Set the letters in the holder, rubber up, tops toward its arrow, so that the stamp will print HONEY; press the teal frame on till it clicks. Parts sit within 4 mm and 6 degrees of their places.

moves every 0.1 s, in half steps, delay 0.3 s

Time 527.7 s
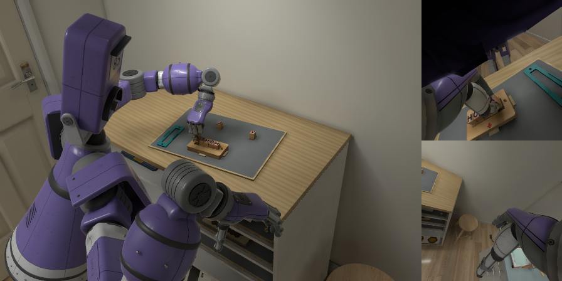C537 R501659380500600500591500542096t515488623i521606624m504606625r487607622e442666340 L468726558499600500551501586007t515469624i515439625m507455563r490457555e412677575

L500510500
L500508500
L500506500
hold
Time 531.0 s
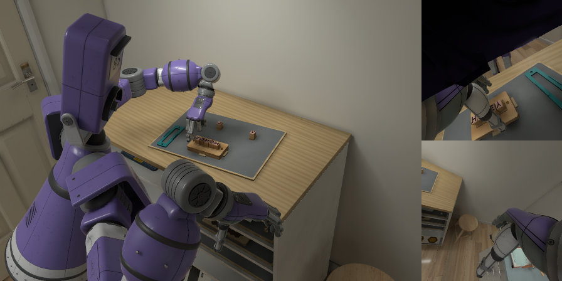C537 R501659380500600500591500542096t515488623i521606624m504606625r487607622e442666340 L468720558499600500551501586096t515511623i522396625m505403626r490459566e413674575

L495500504500488500500t500495501i500506501m500508500
L489500508500474500500t500489501i500511501m500513500
L479500515500462500500t500485501i500512500m500513500
L474498519500454500500t500487500i500512500m500512500
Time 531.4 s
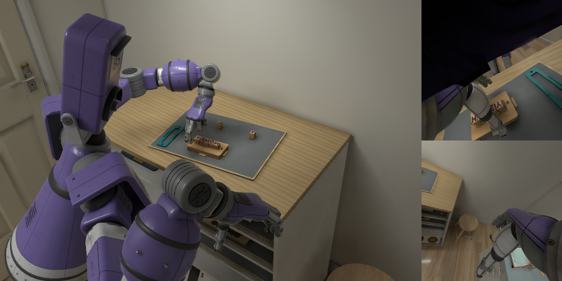C537 R501659380500600500591500542096t515488623i521606624m504606625r487607622e442666340 L468720558499600500547501588096t515511623i524396625m506396625r490459566e411674576

L466500522500448500500t500488500i500512500m500512500e424492521
L462500525499448498500t500497500i500502500m500501500
L463500527499450498500t500491500i500504500m500503500r500500499
L463500527500448500500t500495500i500504500m500504500r500501500
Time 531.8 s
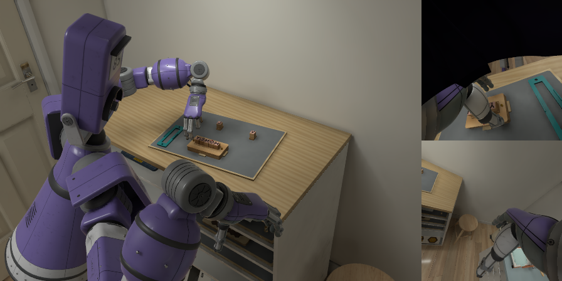C537 R501659380500600500591500542096t515488623i521606624m504606625r487607622e442666340 L462720562499600500515500599065t515494624i523413625m506414625r490459566e398674580

L463500527500448500500
L460500526500448500500t500499500i500501500m500501500
L462500525500450500500t501491500i500504500m500503500r500499498
L463500527500450500500t500499500i500501500m500501500r500499500
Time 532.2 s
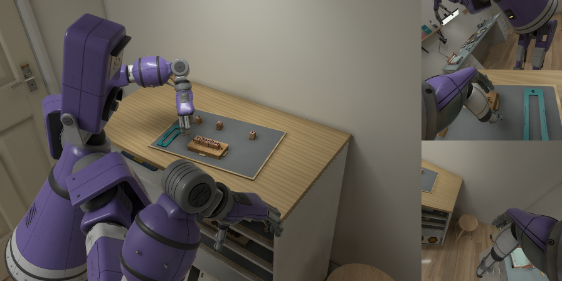C537 R501659380500600500591500542096t515488623i521606624m504606625r487607622e442666340 L454720568500600500476500597054t515487624i523418625m506418625r490460566e380672581

L463502527500448500500t500493499i500505499m500505499r500500499
L466506525500448500500t500504500i501500500m501500500r500500501
L470510519500448500500t500504500i500499500
L476510515502452499500m500498501r500500501
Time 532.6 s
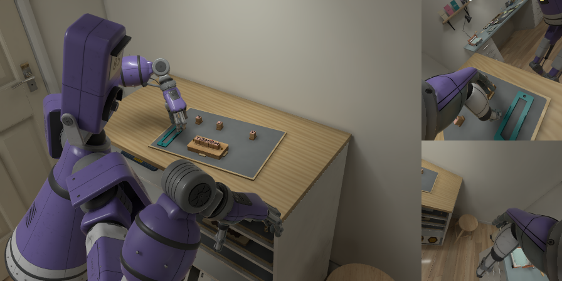C537 R501659380500600500591500542096t515488623i521606624m504606625r487607622e442666340 L445721573499600500441500581047t515483624i523421625m506421625r490460565e363669579

L484508512502460499500
L490506507499472498500
hold
L500502500500496500500
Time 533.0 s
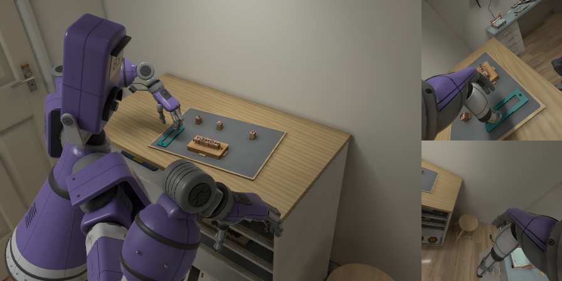C537 R501659380500600500591500542096t515488623i521606624m504606625r487607622e442666340 L440723577500600500416500554051t515486624i523420625m506420625r490460566e351666575

hold
hold
L498514501
L498530501
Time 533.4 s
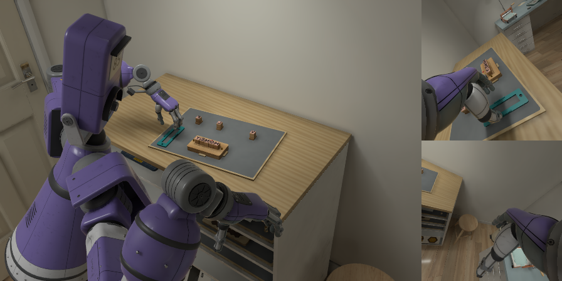C537 R501659380500600500591500542096t515488623i521606624m504606625r487607622e442666340 L440723577500600500413500549052t515486624i523420625m506420626r490460566e350666574

L500538500
L500540500
L500534500
L500528500
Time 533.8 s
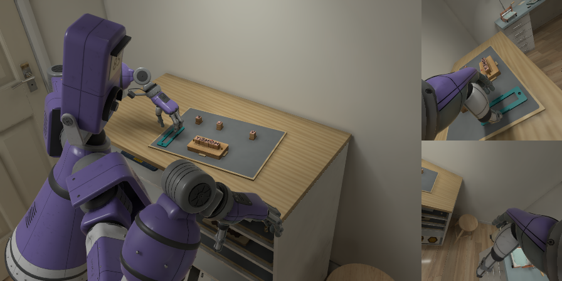C537 R501659380500600500591500542096t515488623i521606624m504606625r487607622e442666340 L440728577500600500413500549052t515486624i523420625m506420626r490460566e350666574

L500518500
L500510500
L500504500
L500502500
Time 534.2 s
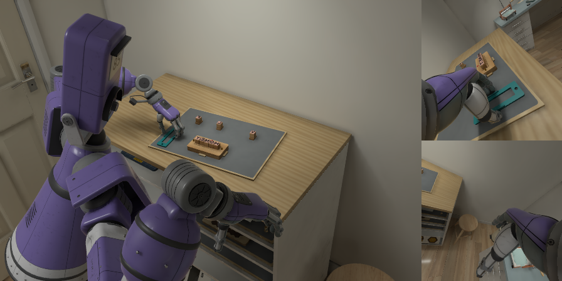C537 R501659380500600500591500542096t515488623i521606624m504606625r487607622e442666340 L440735577500600500413500549052t515486624i523420625m506420626r490460566e351667575

Lt500497500i500503500m500503500
Lt500494500i500505500m500505500
Lm500505500
Lt500496500i500504500m500505500
Lt500496500i500504500m500505500
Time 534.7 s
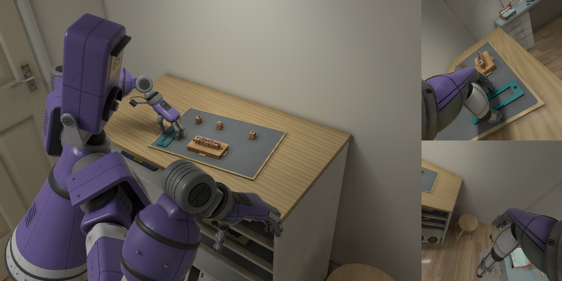C537 R501659380500600500591500542096t515488623i521606624m504606625r487607622e442666340 L440735577500600500413500549047t515484624i523422625m506421626r490460566e351667575

Lt500501500i500499500m500506500
Lt500499500i501500500m500501499
Lt500492499i500504500m500504499r500500499
Lt501483497i499508499m500507498r500500497
Lt502479495i499510498m500510497
Lr500500497
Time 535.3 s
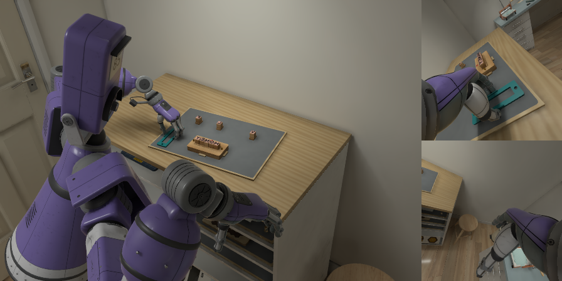C537 R501659380500600500591500542096t515488623i521606624m504606625r487607622e442666340 L440735577500600500413500549042t515482624i524425625m506425625r490460566e351667575

Lt501480495i499511498m500511497r500500497
hold
Lr500500497
hold
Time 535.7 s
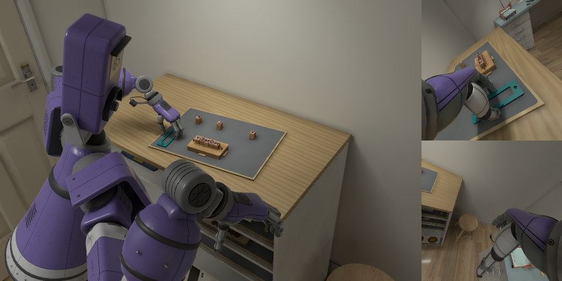C537 R501659380500600500591500542096t515488623i521606624m504606625r487607622e442666340 L440735577500600500413500549039t515480624i524426625m506426625r490460562e351667575

L500498500r500499497
L500490500
L500478500500498500500
L503464498500488500500t502480495r500499499
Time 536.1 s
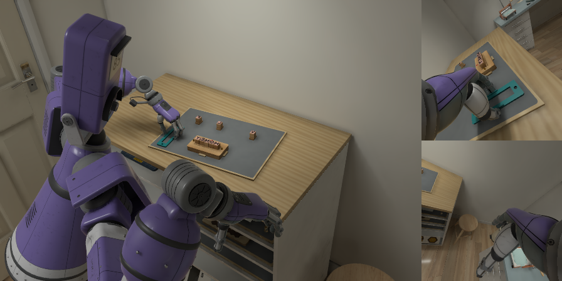C537 R501659380500600500591500542096t515488623i521606624m504606625r487607622e442666340 L440735577500600500413500549039t515480624i524426625m507426625r490459558e351667575

L510452493500476500500
L521452485500460500500
L532460479500448500500r500499499e493502500
L545472470500442500500
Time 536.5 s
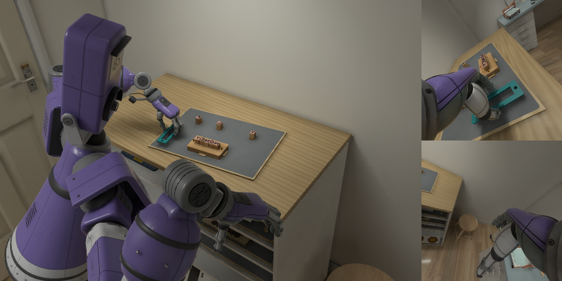C537 R501659380500600500591500542096t515488623i521606624m504606625r487607622e442666340 L441728577500600500409500541039t515480624i524426625m507426625r490458557e349665574

L555484463500442500500
L560494457500440500500
L564498456500440500500
L566500458500440500500
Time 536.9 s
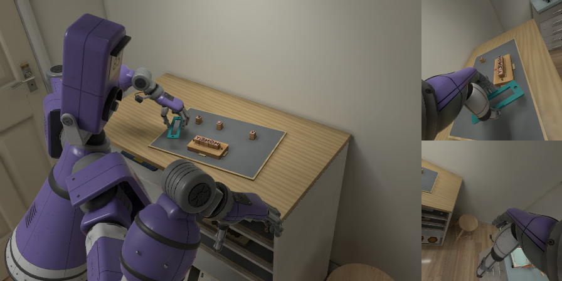C537 R501659380500600500591500542096t515488623i521606624m504606625r487607622e442666340 L450721571499600500400499501039t515480624i524426625m507426625r490457556e352666575

L567498456500440497500
L562500460500442497500
L556504462500442500500e623526503
L548508468500440500500e620520492
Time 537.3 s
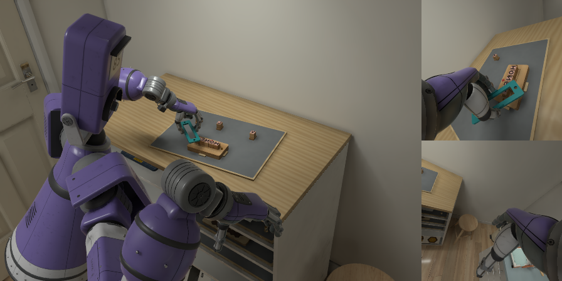C537 R501659380500600500591500542096t515488623i521606624m504606625r487607622e442666340 L464721561500600500410500457039t515480624i524426625m507426625r490457556e372672581

L540508474503442500500e610518485
L524508482501456502500
L515506489500472500500
L506504495500484500500
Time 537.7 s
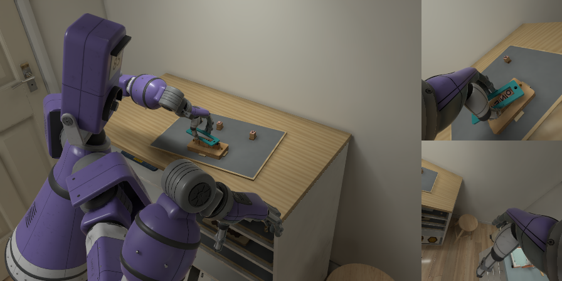C537 R501659380500600500591500542096t515488623i521606624m504606625r487607622e442666340 L475722554500600500437500423039t515480624i524426625m507426625r490457556e397677580

hold
hold
L500502500501500502500
hold
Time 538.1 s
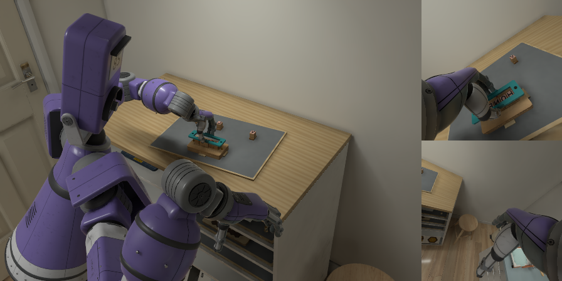C537 R501659380500600500591500542096t515488623i521606624m504606625r487607622e442666340 L477723553500600500449500414039t515480624i524426625m507426625r490457556e404679578

hold
hold
L499502498499500498500
L499506498500498497500
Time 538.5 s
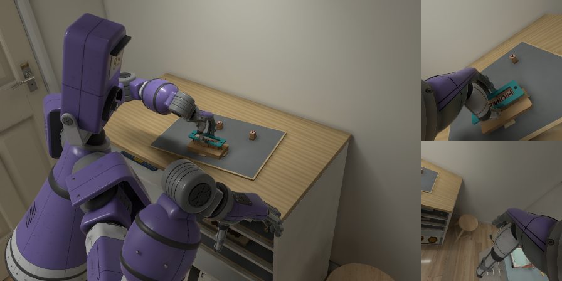C537 R501659380500600500591500542096t515488623i521606624m504606625r487607622e442666340 L477723553500600501449500414039t515480624i524426625m507426625r490457556e404679578

L500508500
L500510500500500500500
L500510500
L500510500
L500508500
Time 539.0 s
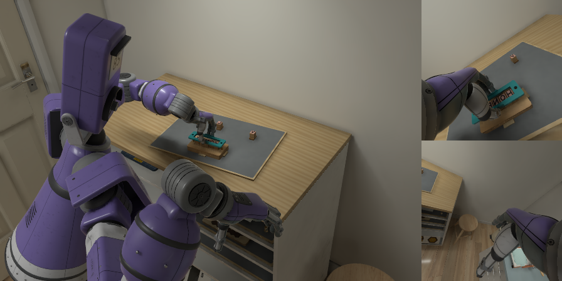C537 R501659380500600500591500542096t515488623i521606624m504606625r487607622e442666340 L477724552501600501449501414039t515480624i524426625m507426625r490457556e404680578

L500508500
hold
L500502500
hold
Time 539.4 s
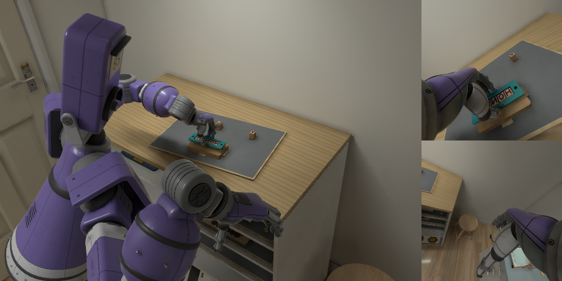C537 R501659380500600500591500542096t515488623i521606624m504606625r487607622e442666340 L477726552501600501449501414039t515480624i524426625m507426625r490457556e404681577

hold
L500506500
L500510500
L500512500
L500510500
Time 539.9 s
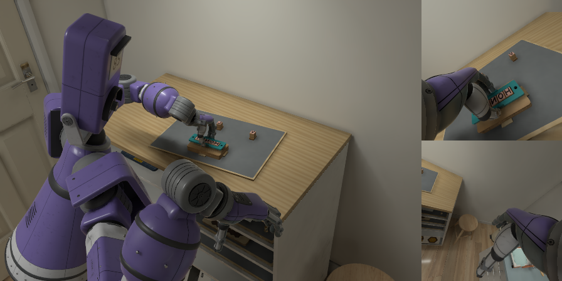C537 R501659380500600500591500542096t515488623i521606624m504606625r487607622e442666340 L477727552501600501449501414039t515480624i524426625m507426625r490457556e404681577

L500508500
L500506500
hold
hold
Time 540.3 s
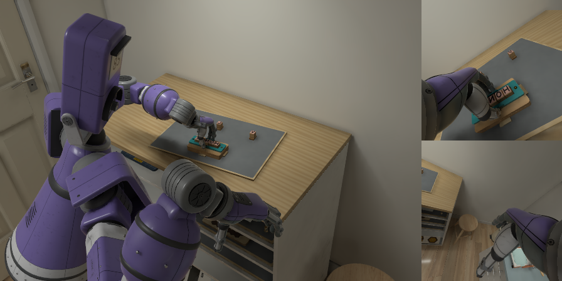C537 R501659380500600500591500542096t515488623i521606624m504606625r487607622e442666340 L477730552501600501449501414039t515480624i524426625m507426625r490457556e404682577

Lt502485497i499508498m499508498
Lt501495500i500503500m500503500
Lt500501500i500499500m500499500
Lt500501500i500499500
Lt500501500i500498500m500498500
Lt500501500i500498500m500498500
L500500500t500501500
L501492502
L501484502498502501500t500497500i500503500m500503500r500503510
L500484500t500495500i500505500m500505500
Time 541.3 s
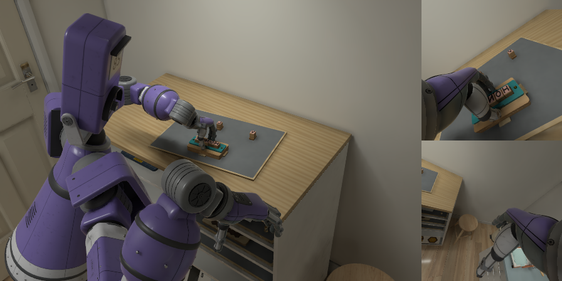C537 R501659380500600500591500542096t515488623i521606624m504606625r487607622e442666340 L477730552501600501449501414044t515482624i524423625m507423625r490457556e404682577

L500488500i500505500m500505500
L500492500t500496500i500505500m500505500
Lt500496500i500505500m500505500
Lt500499500i499501500m500502500
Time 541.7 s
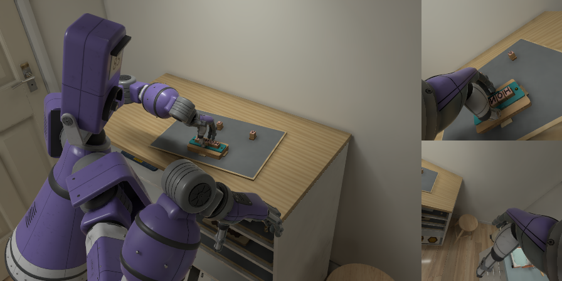C537 R501659380500600500591500542096t515488623i521606624m504606625r487607622e442666340 L477727553500600500449500414038t515479624i524427625m507426625r490460565e403681577

L502502499t500492498i499504499m500504498r500500499
L502504499t500499500i500501500m500501500r500500501
L500506500t500494499i500504499m500504499r500500499
L500506500t500502501i500499501m500499501r500500501
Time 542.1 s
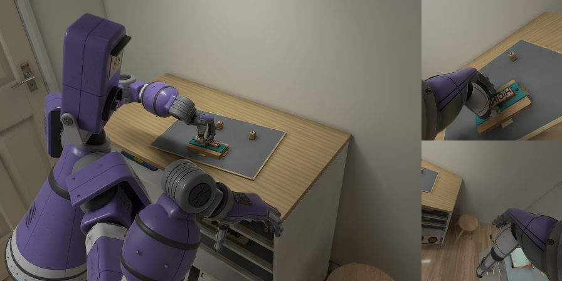C537 R501659380500600500591500542096t515488623i521606624m504606625r487607622e442666340 L477727553500600500448500414030t515476624i524431625m507431625r490460566e404681577

L500508500
L500512500t500504501
L498516501t500504501
L498522501t500505501i501497500
